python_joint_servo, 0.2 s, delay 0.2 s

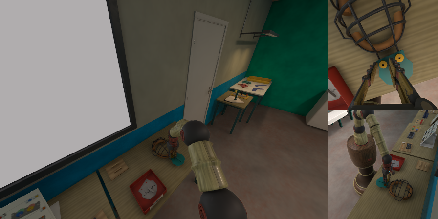R joints 5 27 32 79 0 42 165, 656 -52 908, 0 0 -100, 17 -98 0, 37. Torso joints 255. Base. Camera 67 169 1770, 83 -21 -51, -24 -97 0
arm.servo_j([0.087, 0.470, 0.552, 1.380, 0.007, 0.736, 2.875])
arm.gripper.move(0.037)
torso.move(0.255)
base.move(0.000, 0.000, 0.000)

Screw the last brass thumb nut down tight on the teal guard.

arm.servo_j([0.084, 0.466, 0.548, 1.380, 0.001, 0.746, 2.070])
